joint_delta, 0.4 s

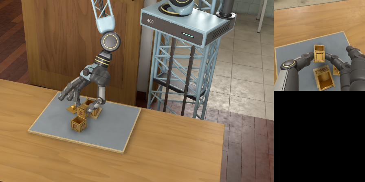R joints 35 52 39 132 35 -36 31, 668 -1 106, 54 1 -84, 9 -99 5, 30, tips 0 -28 175, 30 94 176, 0 25 177, -30 95 176. Torso joints 613. Camera 1535 868 1005, -68 -48 -55, -62 78 7

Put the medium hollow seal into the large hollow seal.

R485507489462513523486485t500524491i500500500m500465485r500500500
